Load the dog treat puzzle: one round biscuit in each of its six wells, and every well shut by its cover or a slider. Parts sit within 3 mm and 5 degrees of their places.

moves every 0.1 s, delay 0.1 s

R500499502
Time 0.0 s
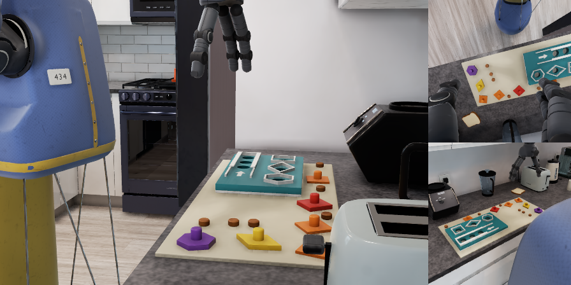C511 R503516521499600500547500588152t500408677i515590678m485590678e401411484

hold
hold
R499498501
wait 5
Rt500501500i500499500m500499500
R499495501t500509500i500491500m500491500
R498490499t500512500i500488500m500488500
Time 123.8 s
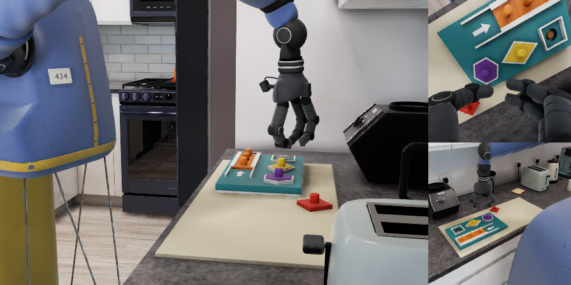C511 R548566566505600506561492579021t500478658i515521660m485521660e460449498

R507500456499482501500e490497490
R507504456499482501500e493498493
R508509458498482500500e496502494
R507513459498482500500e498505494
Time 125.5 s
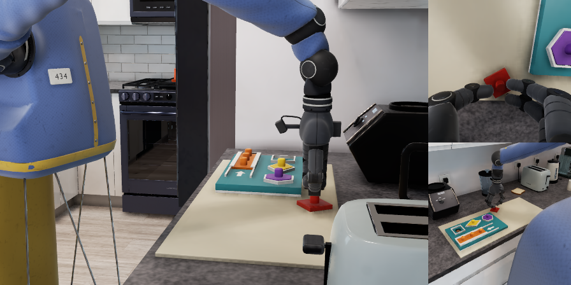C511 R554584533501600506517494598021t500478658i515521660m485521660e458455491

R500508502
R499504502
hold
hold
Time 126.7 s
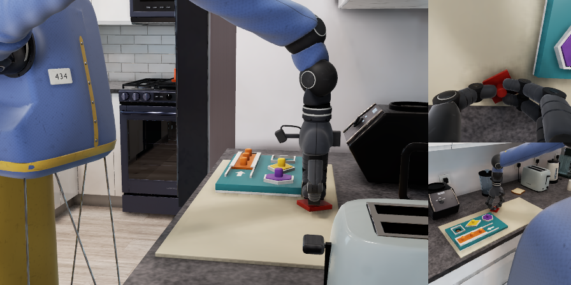C511 R554588533501600506517494598010t500483658i515515659m485516660e459458491

R500488504t500503499i500498500m500497499e500494503
R499480513500503499500e499490505
R498473526499506499500
R497472538499508498500t500503499i500498499m500497499
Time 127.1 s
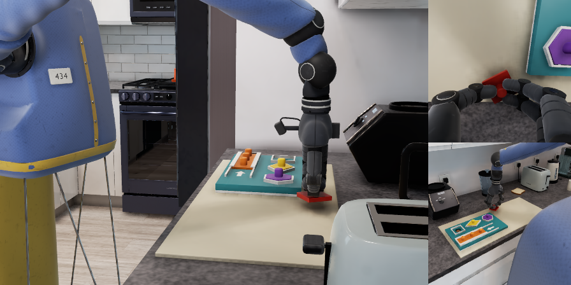C511 R554582538502600505521495598009t500484658i515514659m485516660e458454493

R497477547500509498500m500496499
R496483550500510499500m500496498e510495515
R496487552500511499500t500504498i500498499m500495498e513495519
R496489553500511499500
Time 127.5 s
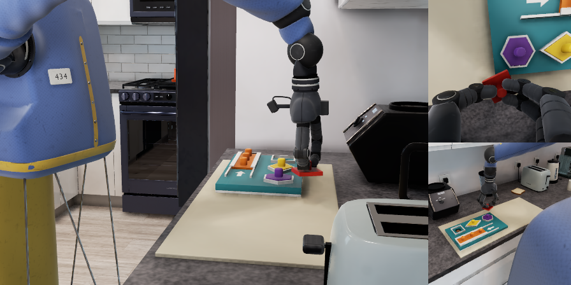C511 R553574558505600504535495593008t500484658i515513659m485516660e461450499

R496492553500510498500i500497499
R496494552500510499500t500505498m500494497
R496496553499510499500e519502526
R496497554499510499500e519501529
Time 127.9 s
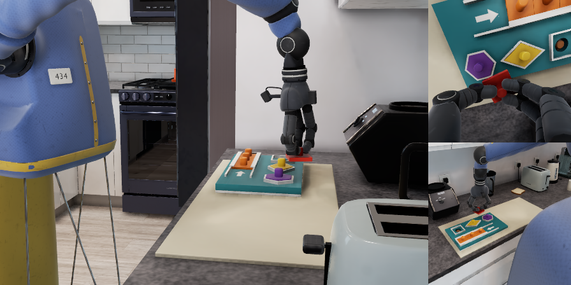C511 R551572577508600502548494588007t500485658i515513659m485515660e466450505

R496498554500510498500i500497499e519503530
R496500553500510498500e520505531
R496502553500510499500e521507534
R497506551499510499500e521508536
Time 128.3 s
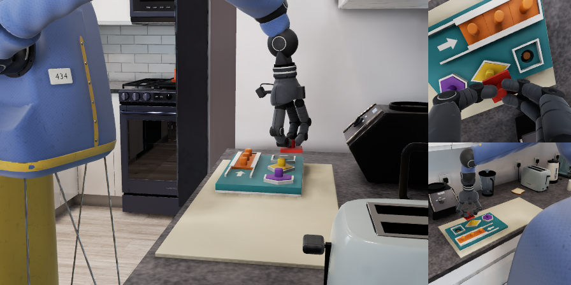C511 R550572599510599500560494580007t500485658i515512659m485515660e474450519

R497509548499508498500e520510535
R497510540500506498500e517511529
R497512527500503499500
R498510515t500504498i500498499
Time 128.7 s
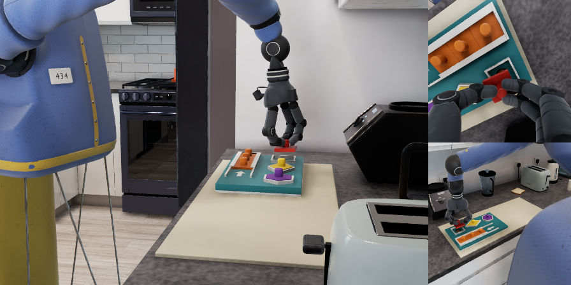C511 R549576617512599497568494573007t500485658i515512659m485515660e482453533

R499507506t500503499i500499500m500495498
R499503501
R499501500
hold
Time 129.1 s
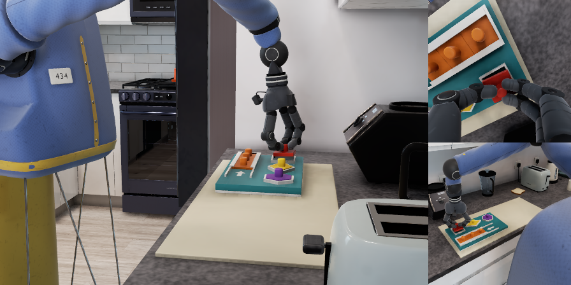C511 R548579619512599497568494573007t500485658i515513659m485515660e484455536

hold
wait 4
R499499500
hold
hold
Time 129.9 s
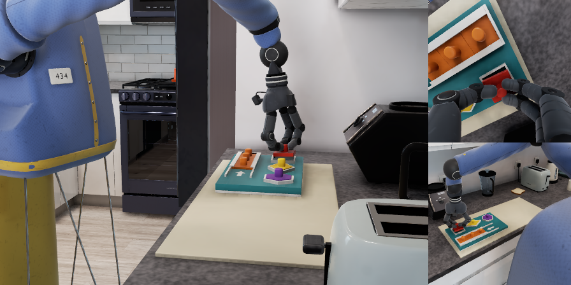C511 R548579619512599497568494573007t500485658i515513659m485515660e484456535

hold
R498501500499496499500
R497502499498492499500
R497503500498493499500
R499503501
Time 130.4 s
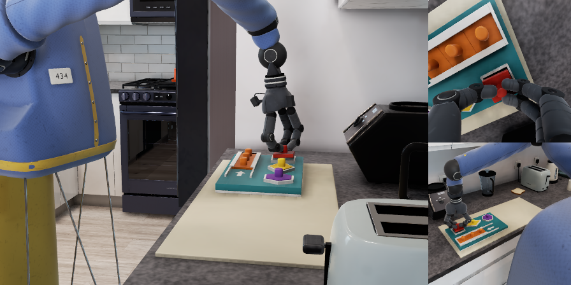C511 R548580619513599497564494577007t500485658i515513659m485515660e484455535

R499503503
R498501503
R498501503502500501500
R499502501504500502500
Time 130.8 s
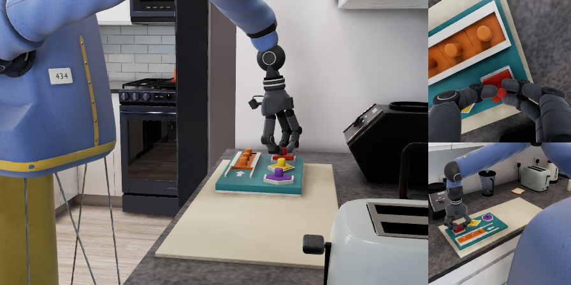C511 R548581619513599496562495578007t500485658i515513659m485515660e484456536

R500504498505500504500
R501504497506500505500i500498499m500494497
hold
hold
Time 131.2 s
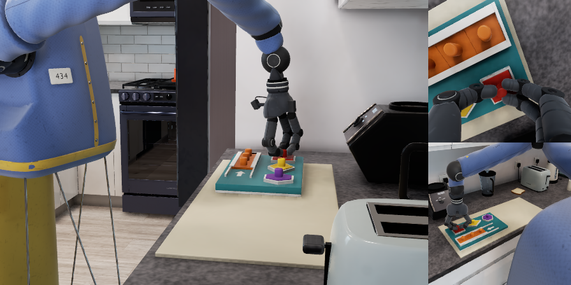C511 R548583619508600503562492578007t500485658i515513659m485515661e484460531

hold
Rt500502499i500499499m500497498
Rt500500499i500499500m500499500
Rt500498500i500502500m500502500
Rt500497500i500503500m500503500
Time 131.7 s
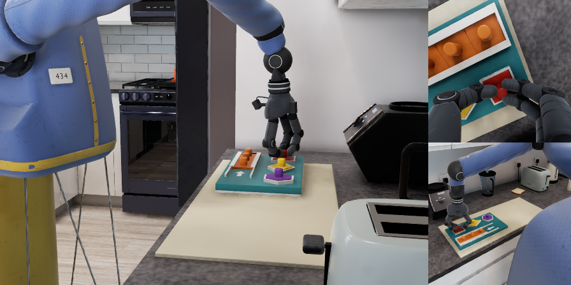C511 R548583619507600504562492578008t500484658i515513659m485516661e484460530

Rt500496500i500504500m500504500
Rt500492500i500509500m500508499
Rt500485501i500517500m500517499
Rt500485502i500519500
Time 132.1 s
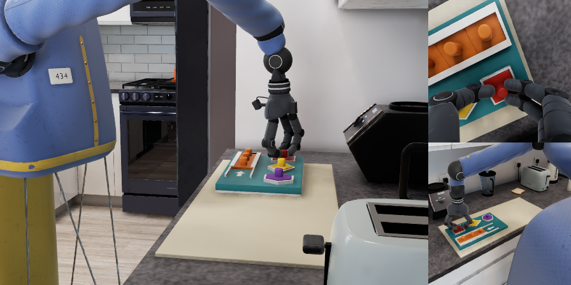C511 R548583619507600504562492578020t500478658i515519659m485522660e484460530

Ri500512500m500509500
Ri500504500
hold
hold
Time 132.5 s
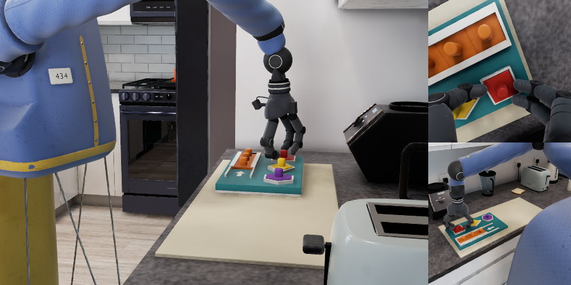C511 R548583619507600504562492578046t500465660i515534659m485534660e484460530

R499495501t500500499i500499501
R499488501
R498475501e494486499
R496461501e489476499
R488453501e485472495
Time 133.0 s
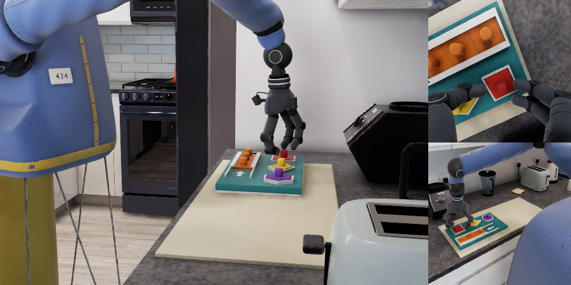C511 R548578619508600504562492578045t500465659i515533660m485534660e482457530

R477454500e483473490
R468464499e483478485
R463477498e484486482
R465488499e488493484
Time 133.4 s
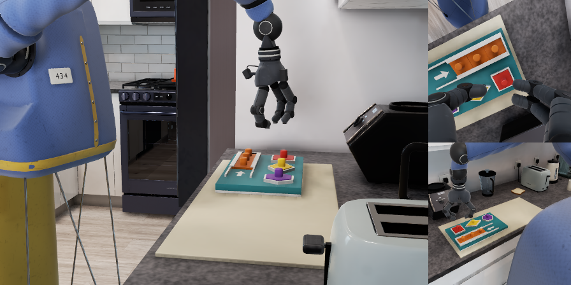C511 R539560618508600504562491578045t500465659i515533660m485534660e475445526

R475495499500500501500e492497488
R485498501
hold
hold
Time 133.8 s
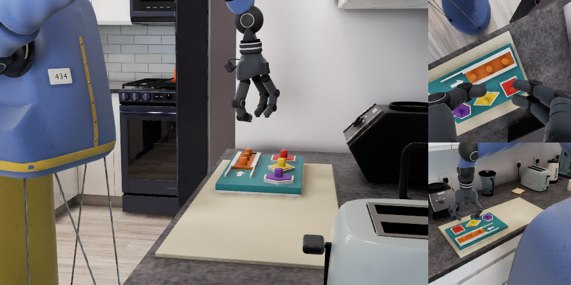C511 R528557617508600505562491578045t500465659i515533660m485534660e471442521

hold
hold
R499499501
hold
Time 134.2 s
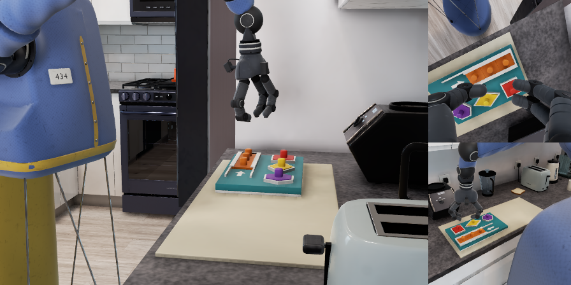C511 R528557617508600505562492578045t500465659i515533660m485534660e471442521

hold
hold
hold
hold
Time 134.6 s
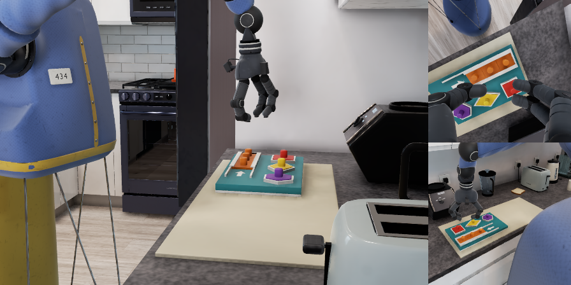C511 R528557617508600505562492578045t500465659i515533660m485534660e471442521

hold
hold
hold
hold
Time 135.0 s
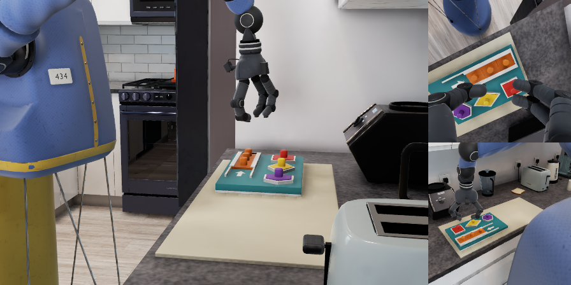C511 R528557617508600505562492578045t500465659i515533660m485534660e471442521

done
